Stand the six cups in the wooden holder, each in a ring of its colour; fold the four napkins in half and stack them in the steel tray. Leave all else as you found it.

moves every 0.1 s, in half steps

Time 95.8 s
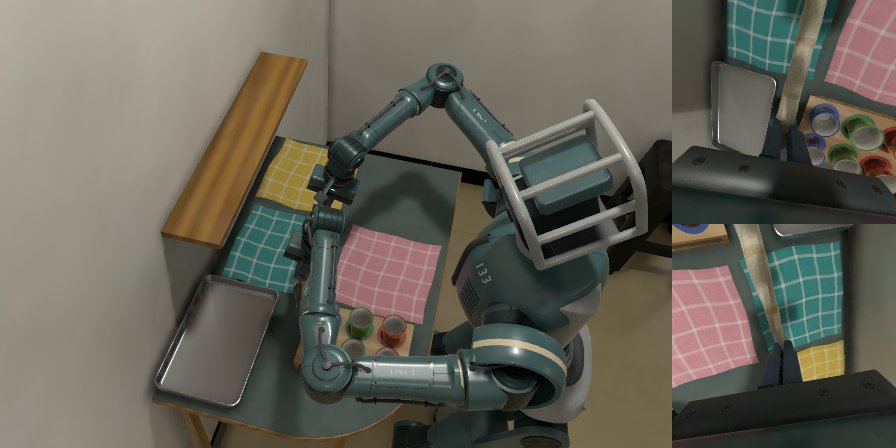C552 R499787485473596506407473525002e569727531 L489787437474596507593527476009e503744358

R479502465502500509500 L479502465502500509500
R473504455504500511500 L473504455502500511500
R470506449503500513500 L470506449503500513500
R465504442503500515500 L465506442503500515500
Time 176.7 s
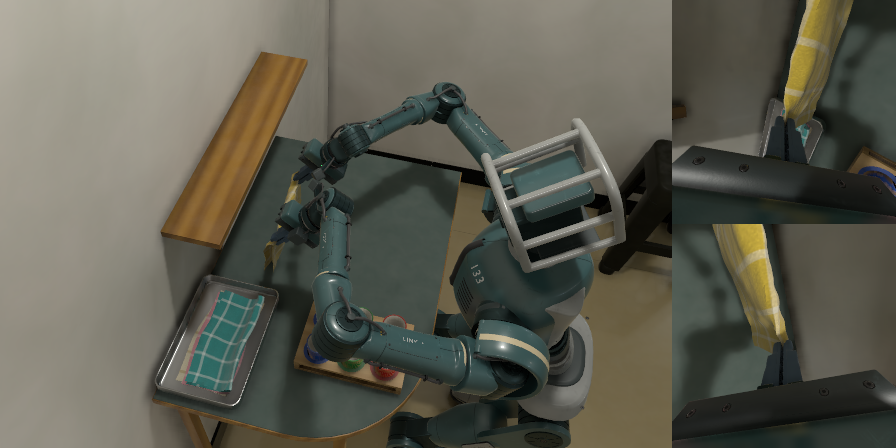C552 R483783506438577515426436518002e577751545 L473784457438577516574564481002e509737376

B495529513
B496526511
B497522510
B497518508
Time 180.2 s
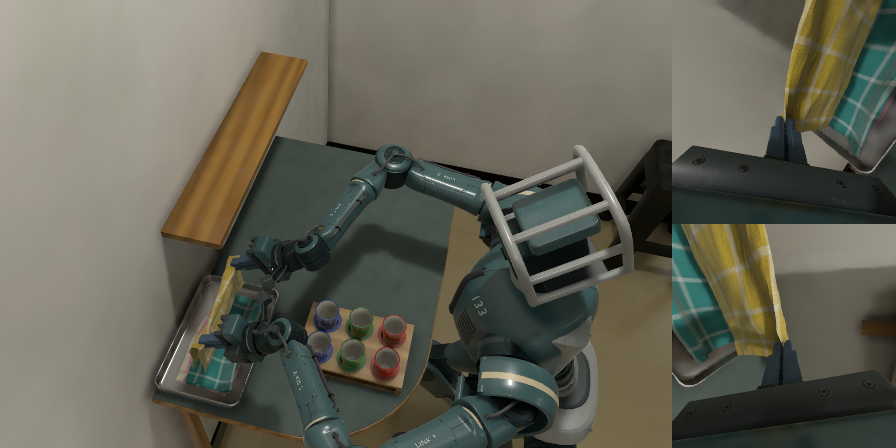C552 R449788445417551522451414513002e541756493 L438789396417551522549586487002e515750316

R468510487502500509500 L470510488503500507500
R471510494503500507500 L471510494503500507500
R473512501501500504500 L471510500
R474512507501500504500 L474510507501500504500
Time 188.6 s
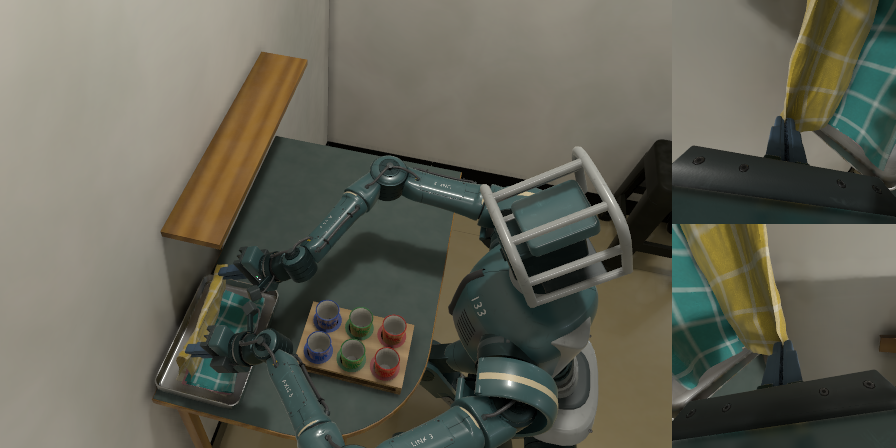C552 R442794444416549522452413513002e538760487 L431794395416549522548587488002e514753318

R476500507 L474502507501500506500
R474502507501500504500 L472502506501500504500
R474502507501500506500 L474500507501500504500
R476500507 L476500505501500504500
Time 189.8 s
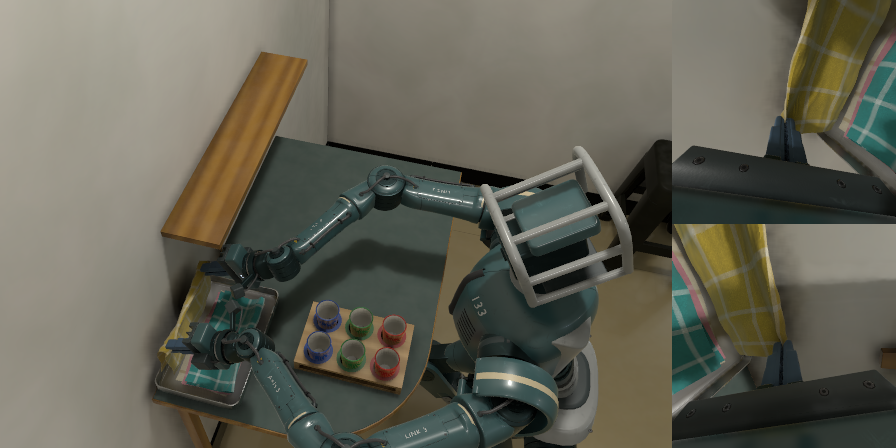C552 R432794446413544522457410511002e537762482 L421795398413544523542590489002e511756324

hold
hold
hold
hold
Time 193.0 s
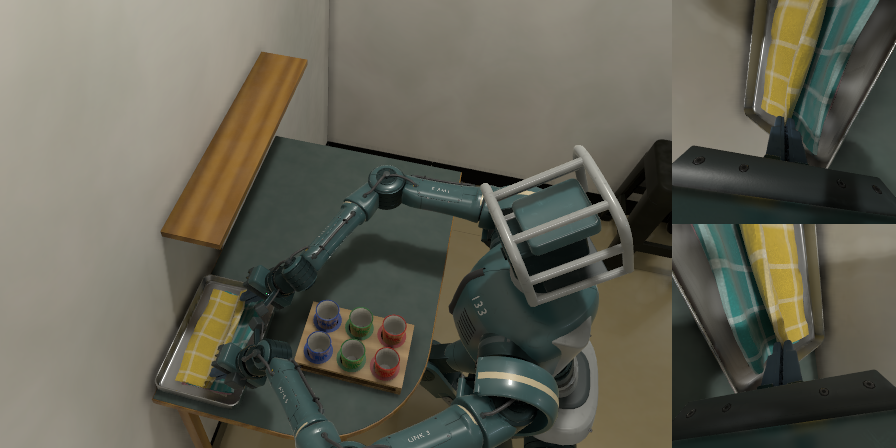C552 R454817440437576516427435519002e538767487 L443818392437576517573565481002e513754320

R515512495497500493500 L517512495497500493500
R513510497499500494500 L513510497499500494500
R509508498 L509508498
R506506499500500498500 L506504499498500498500
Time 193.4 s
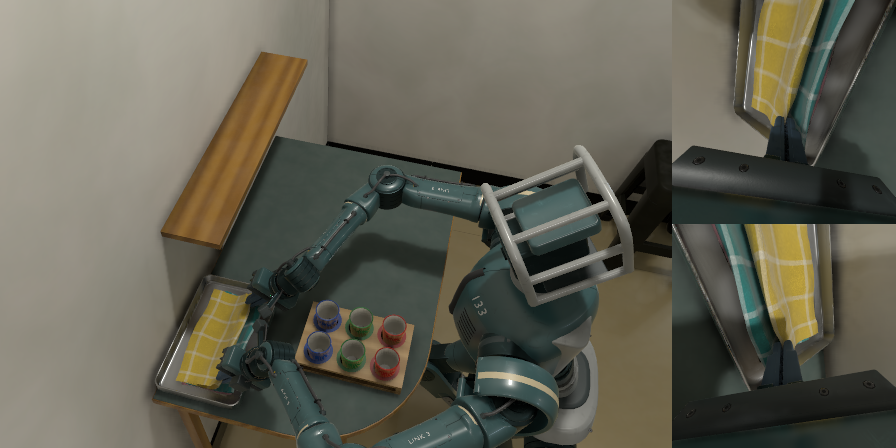C552 R457819440440578515424438519002e539768488 L446820391440578516576562481002e513754319

hold
L500500500
hold
hold
R502500498 L502500498
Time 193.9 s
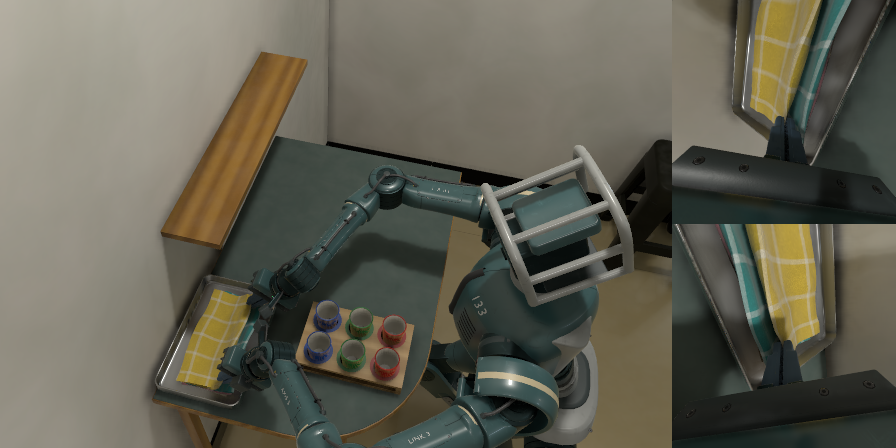C552 R457820440440579516424438519002e539768488 L446820391441579515576561480002e513754319

R504498499 L504500499
R506498499 L506498499
R504500499498500500526 L504498499500500500526
R502500498
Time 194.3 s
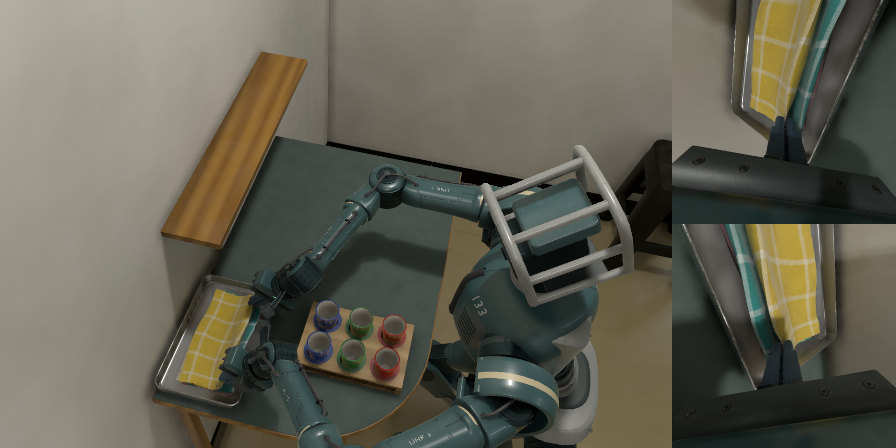C552 R458819439440579515424438520003e539768489 L447820391441579515576561480005e513754318

hold
L502500500
hold
L500500500
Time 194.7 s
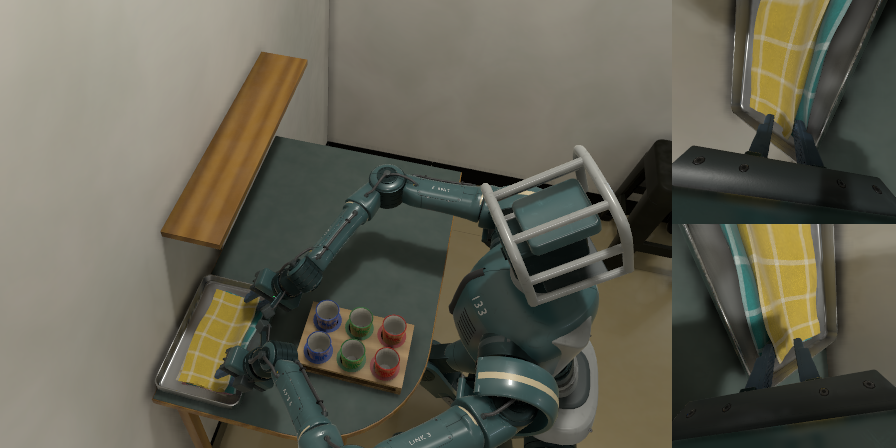C552 R458819439440579515424438520028e539768489 L447820391441579515576561480028e513754318

hold
R502496498 L502496498
R506490499 L506490499
R511482498 L511482498
R515476495 L515478495
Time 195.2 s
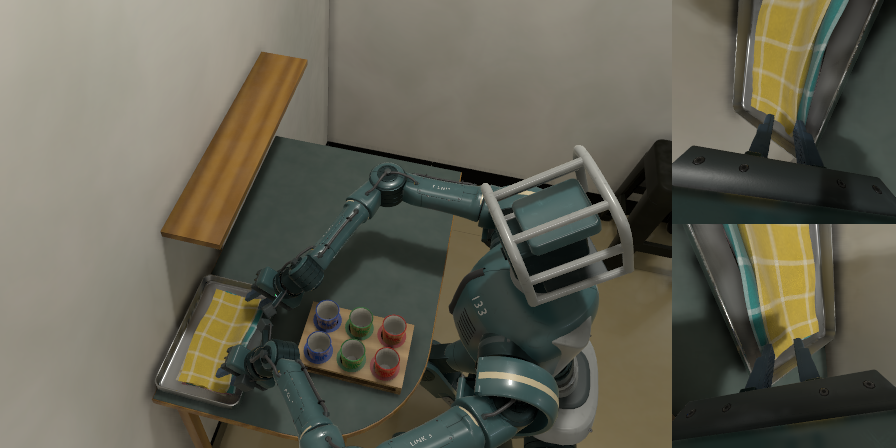C552 R460817439440579515424438520028e539767489 L449818391441579515576561480028e514753317

R517472495 L518474493
R517470495 L519470496
R519472496 L519470496
R519474496500500500506 L517474495500500500506
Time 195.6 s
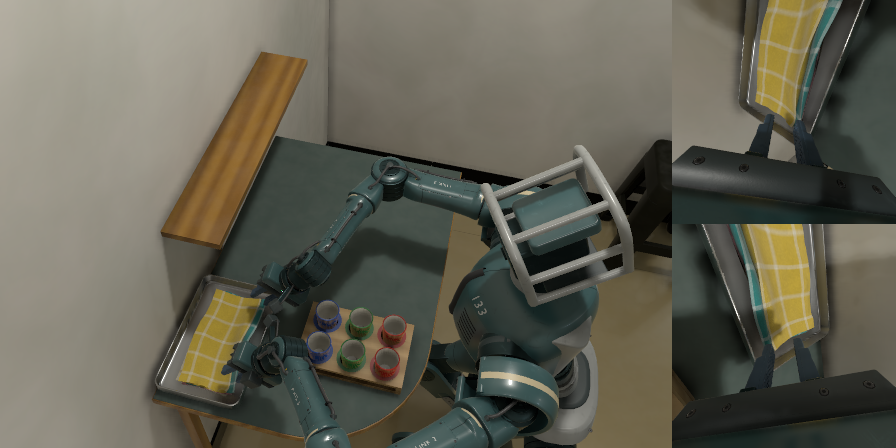C552 R464811438440579515424438520028e540764491 L453812389440579515576561480028e516751314

R519476498 L518476500
R520478502500500498512 L520478502500500498510
R524480511499502496500 L523478507499500496500
R529478518499500494506 L526478514499500494505e500478508
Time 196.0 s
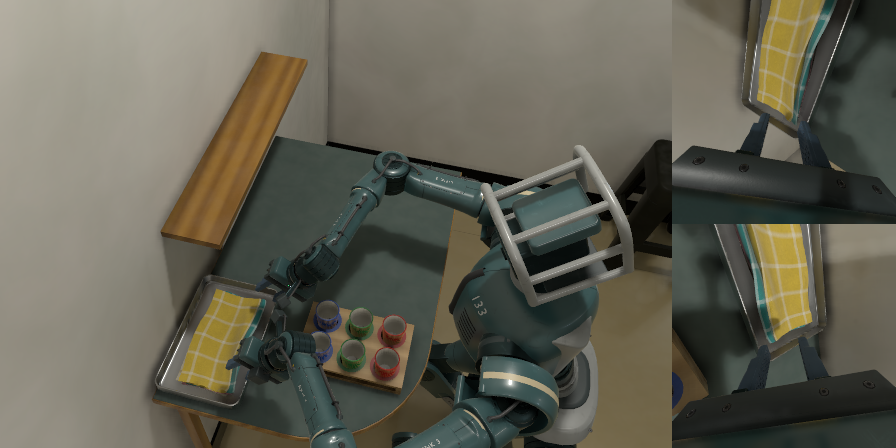C552 R468806439441580515423439520040e541761494 L457807390442580515577560480040e517749313

R531478527499500494500 L528478522499500494500
R534478532498500491506 L532476525497500493506
R537478536498500489500e523478537 L535476530496500491500
R538476541496500489506 L536476534496500489506
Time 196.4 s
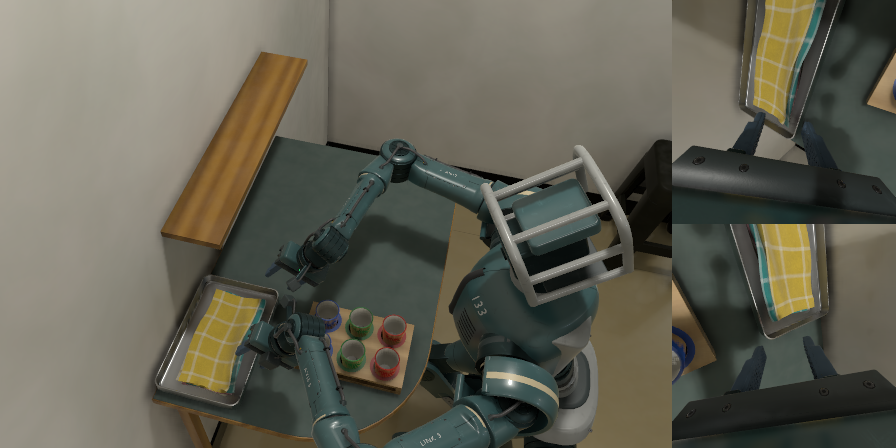C552 R476801445446583514419444521052e545758502 L464802395446583514580556479052e516744317

R540478545496500489500 L537478536497500487500
R541478549497500487506 L537476538499500487506
R542478552497500487500 L537478540499500487500
R542480552497502487506 L538478543497500487506
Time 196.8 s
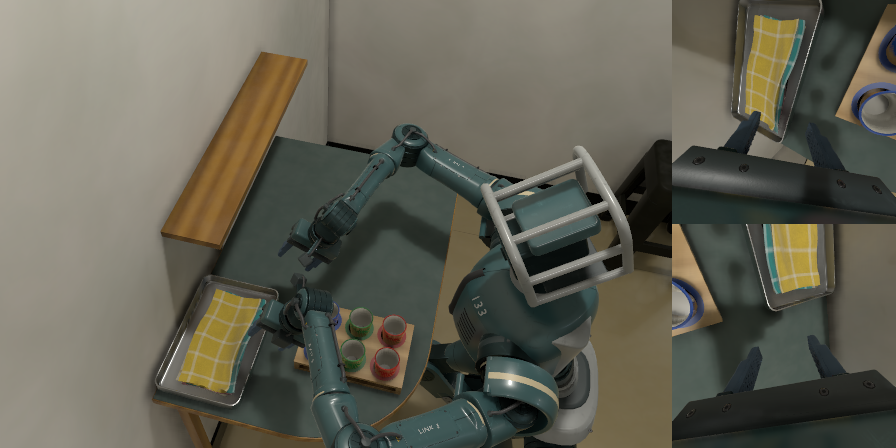C552 R485796456454588511415452522064e552755512 L472796404454588512585548478064e514740324

R542480552497502487500 L538478543497500487500e493472543
R542480552499500487506 L536478542496500489506e493476542
R540482551499500487500 L537482540496500489500e493484542
R538484551497500487505 L535484540497500487506e495486542
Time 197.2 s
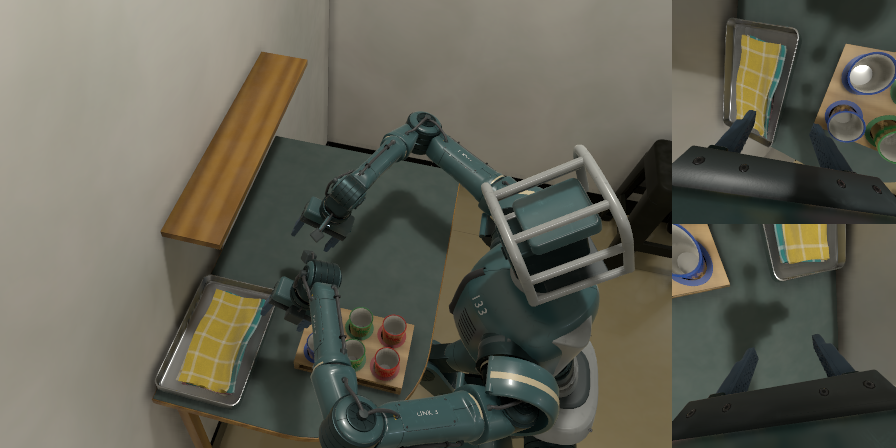C552 R494792468462592510411461523076e561753520 L480792413462592510589539477076e512735333

R535484548497500487500 L531482537499500487500
R533484546496500489506 L529484535498500489506
R531486539498500491500 L526486532498502491500
R527488536498500491507 L524488530498502491506
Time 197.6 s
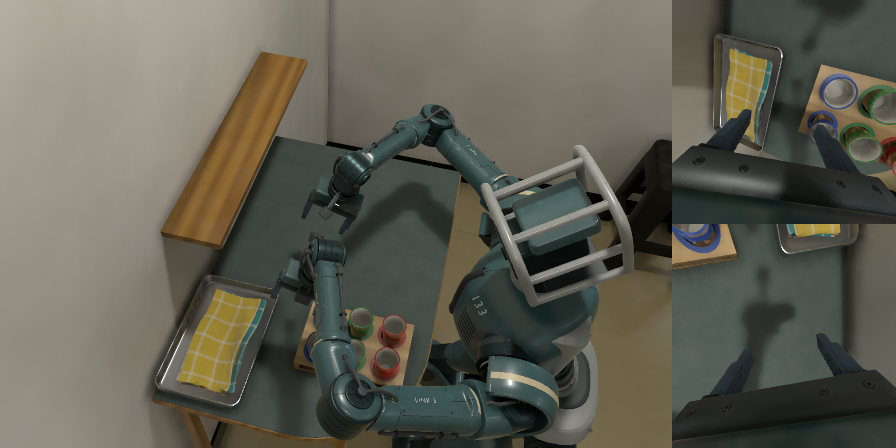C552 R501788478470595507408469524087e569753527 L487788421470595508592531476088e512733341

R522490531498500491500 L519490524497500493500
R517492526499500494505 L514492519497500493506
R511496517501500496500 L509494514
R506498509 L506498509500500498500
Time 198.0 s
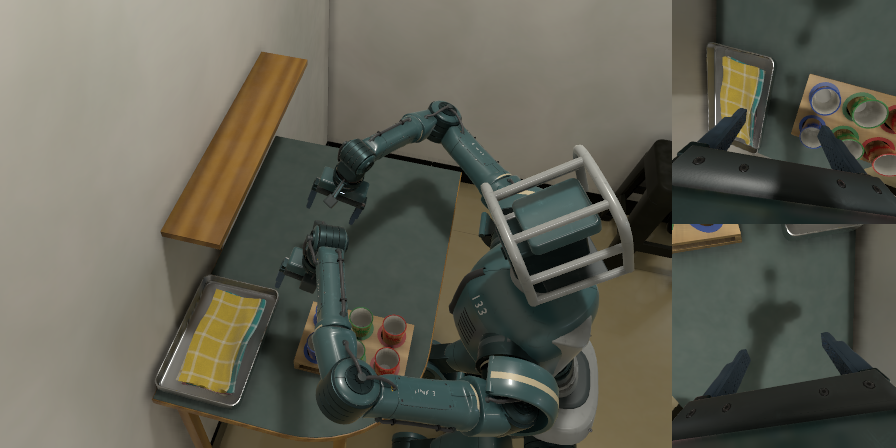C552 R505787483474596507407473524099e573753529 L490786425475596507593526475100e511732347

R503498505500502498500
L502500500
hold
hold
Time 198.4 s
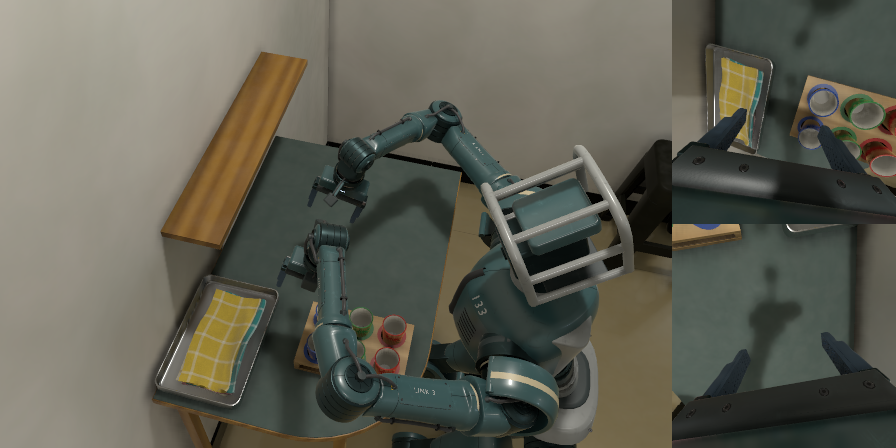C552 R505786484475597507407474525099e573753529 L491786426475597507593526475100e511732347

hold
hold
hold
hold
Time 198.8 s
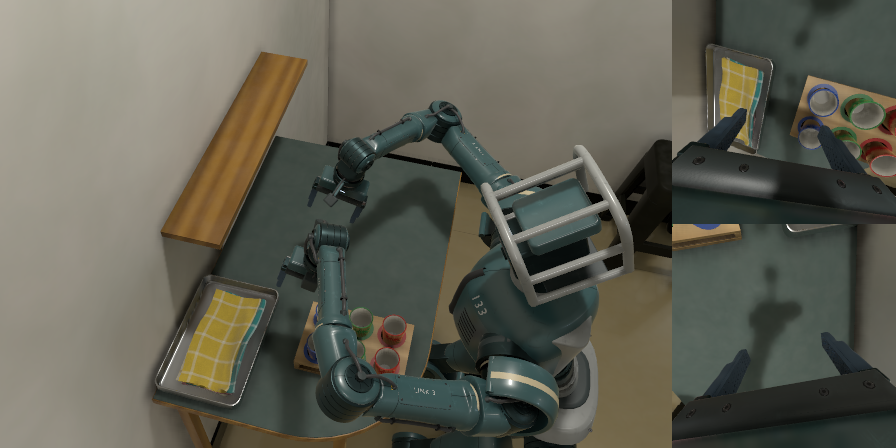C552 R505786484475597507407474525099e573753529 L491786426475597507593526476100e511732347

hold
hold
hold
hold
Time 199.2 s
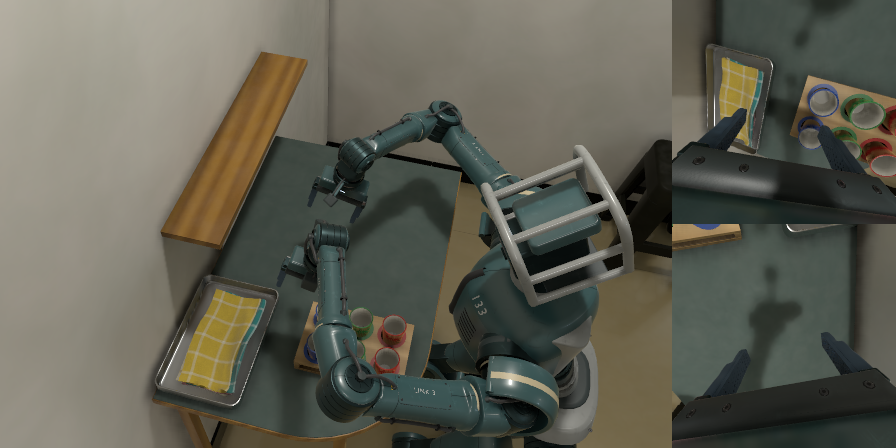C552 R505786484475597507407474525099e573753529 L491786426475597507593526476100e511732347

done
